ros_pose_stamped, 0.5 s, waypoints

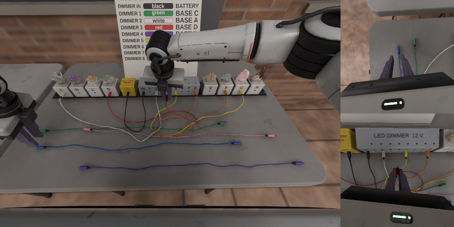R 549 14 94, 29 -5 -96, -14 -99 1, 11. L 353 473 81, -5 29 -95, 99 14 -1, 26. Base. Head 0 53. Camera 144 1 505, 61 0 -79, 0 -100 0
right_pose: {position: {x: 0.5486, y: 0.0141, z: 0.0938}, orientation: {x: 0.986, y: -0.070, z: 0.147, w: 0.014}}
right_gripper: {position: 0.0108}
left_pose: {position: {x: 0.3531, y: 0.4733, z: 0.0814}, orientation: {x: -0.648, y: -0.746, z: -0.097, w: 0.116}}
left_gripper: {position: 0.0259}
base: {forward: 0.0000, left: 0.0000, turn_left: 0.000}
head: {pan: 0.001, tilt: 0.919}

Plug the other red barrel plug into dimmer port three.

right_pose: {position: {x: 0.5704, y: 0.0357, z: 0.0646}, orientation: {x: 0.988, y: 0.015, z: 0.151, w: -0.005}}
right_gripper: {position: 0.0000}
left_pose: {position: {x: 0.3531, y: 0.4730, z: 0.0815}, orientation: {x: -0.652, y: -0.744, z: -0.095, w: 0.112}}
head: {pan: 0.004, tilt: 0.919}
